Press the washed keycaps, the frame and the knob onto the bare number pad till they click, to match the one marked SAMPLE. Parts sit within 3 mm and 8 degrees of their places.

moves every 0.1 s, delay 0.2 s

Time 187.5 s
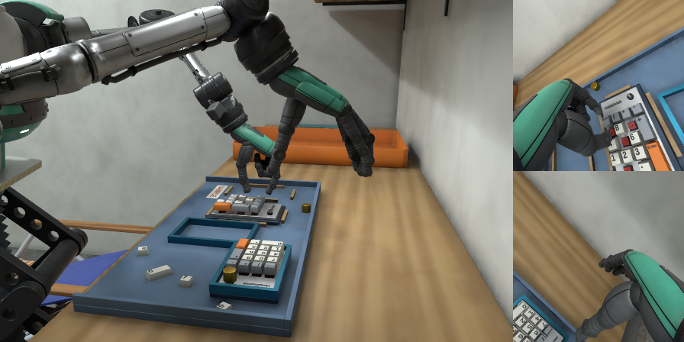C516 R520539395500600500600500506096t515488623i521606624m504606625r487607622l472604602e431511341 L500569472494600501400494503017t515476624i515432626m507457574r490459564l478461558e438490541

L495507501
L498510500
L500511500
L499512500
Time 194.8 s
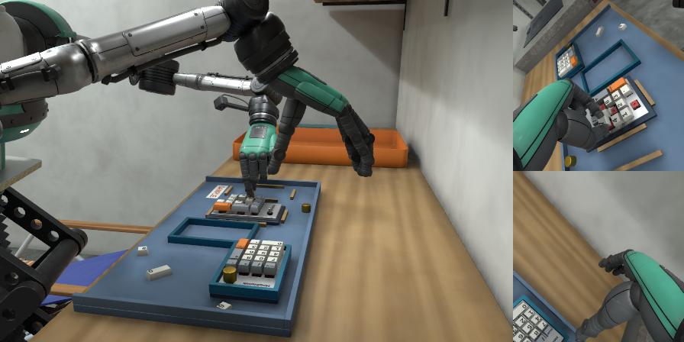C516 R520539395500600500600500506096t515488623i521606624m504606625r487607622l472604602e431511341 L497570472500600501518499598002t515465624i516441625m506455563r490457556l478458551e436517541

L500502500t500501500i500499500
Lt500501500i500499500
Lt501501500i500498500
Lt500501500i499497500
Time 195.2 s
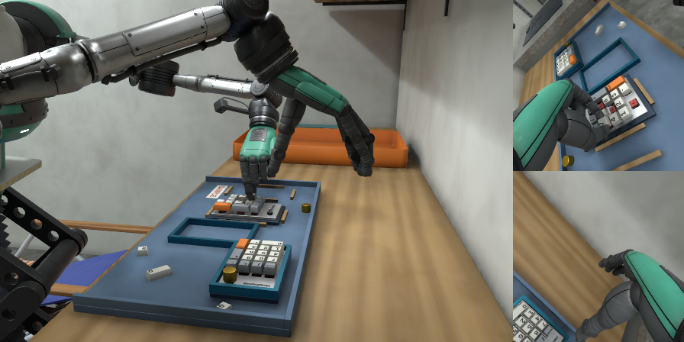C516 R520539395500600500600500506096t515488623i521606624m504606625r487607622l472604602e431511341 L497572472500600501518499598004t515467624i516440625m506455563r490457556l478458551e436517541

Lt500505500i499493500m500500502r500501501l500501501
Lt500507500i499490500r500501502l500500503
Li499490500m500501507r500502506l500501504
Lt500503500i499492500m500503506r500501504l501503504
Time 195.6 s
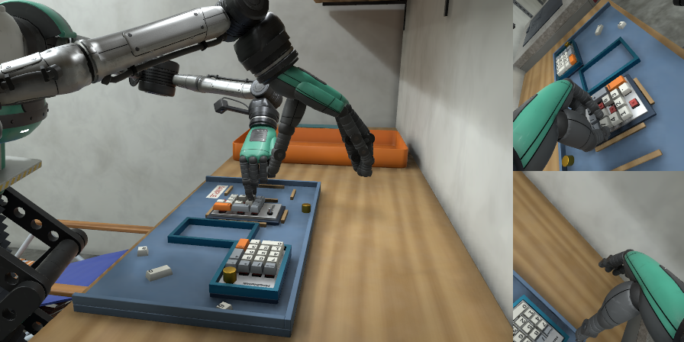C516 R520539395500600500600500506096t515488623i521606624m504606625r487607622l472604602e431511341 L497572472500600501518499598009t515470624i515437625m506455564r490457556l478459552e436517541

L500498500501500499500m500501507r500501506l501502505
L500494499503500499500i500497501m500500505r500501505
L501492503505500499500i500500501r500501503l501500502
L502493509507500499500i500503500r500500502l501500501
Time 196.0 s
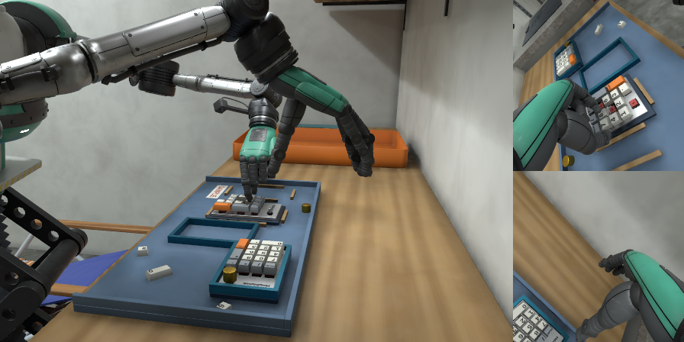C516 R520539395500600500600500506096t515488623i521606624m504606625r487607622l472604602e431511341 L497571472501600502518498598017t515475624i515428625m506457571r490459563l478461557e436517541

L503496512507500499500i500505500r500500501
L504500511505500499500l500500501
L502505508503500499500
L501508503m500500501
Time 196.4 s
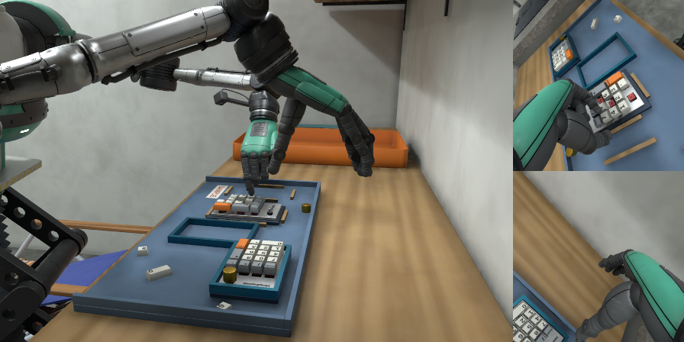C516 R520539394500600500600500506096t515488623i521606624m504606625r487607622l472604602e431511341 L498569476502599511518489598016t515475624i515430626m506457573r490460566l479461559e437514541

L500510501
L499512500i500501500
L499513501
hold
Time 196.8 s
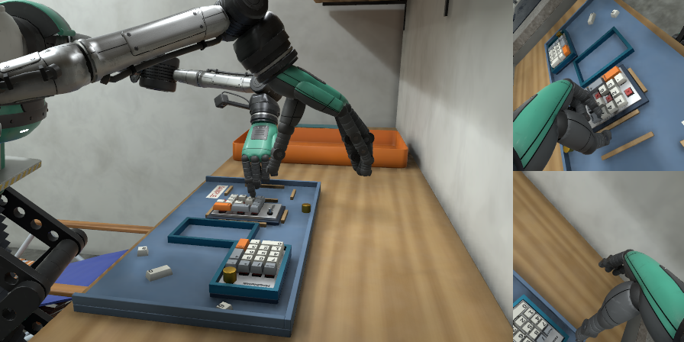C516 R520539394500600500600500506096t515488623i521606624m504606625r487607622l472604602e431511341 L498571476503599512518488598014t515475624i515433625m506457574r490460566l478461560e437515541

Li500497501
L500511504i500496501
Lt500499500
L500506504t500496499i500500501
L500497504t501491498i501505499m500500498r500500498l501500498e501494502
L497493500502499500500t501487497i501511498m500500497r500500497e501492503
